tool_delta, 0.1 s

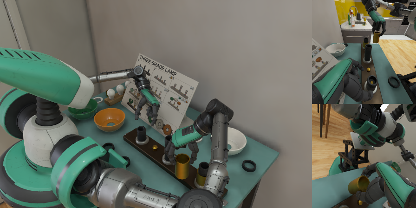R 77 647 600, 0 100 -1, -100 0 6, 42, tips 15 15 124, 24 72 125, 6 72 125, -10 42 56, -22 41 51. L -59 701 888, -31 79 -53, -86 0 50, 45, tips 15 -6 124, 15 -87 126, 6 -44 74, -10 -40 66, -21 -39 60. Base. Camera 823, -1 57 82, 100 1 0

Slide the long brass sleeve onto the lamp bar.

R451514468499499519485t501518497i499492499m500490497r499502499l500501500 L500500499500500500501t501500500i500499500m500500500r500500500l500499500 B500500500
